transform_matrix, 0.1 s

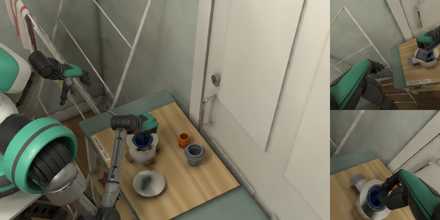R 474 -142 129, 9 5 -99, 100 2 9, 4, tips 15 35 125, 24 54 126, 6 54 124, -10 41 61, -21 40 55. L 360 57 291, 0 0 -100, -100 0 0, 96, tips 15 12 123, 21 -106 124, 4 -106 125, -13 -107 122, -28 -104 102. Base. Camera -467 -970 1621, 53 41 -74, 64 -77 3
right matrix: -0.021 0.996 0.092 0.474 0.999 0.016 0.052 -0.142 0.050 0.093 -0.994 0.129; gripper: 0.004; thumb: 0.015 0.035 0.125; index: 0.024 0.054 0.126; middle: 0.006 0.054 0.124; ring: -0.010 0.041 0.061; little: -0.021 0.040 0.055
left matrix: 0.001 -1.000 -0.001 0.360 -1.000 -0.001 0.000 0.057 0.000 0.001 -1.000 0.291; gripper: 0.096; thumb: 0.015 0.012 0.123; index: 0.021 -0.106 0.124; middle: 0.004 -0.106 0.125; ring: -0.013 -0.107 0.122; little: -0.028 -0.104 0.102
base: 0.000 0.000 0.000

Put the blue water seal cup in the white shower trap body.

right matrix: -0.020 0.995 0.094 0.474 0.999 0.015 0.052 -0.142 0.050 0.095 -0.994 0.112; gripper: 0.000; thumb: 0.017 0.040 0.124; index: 0.023 0.049 0.124
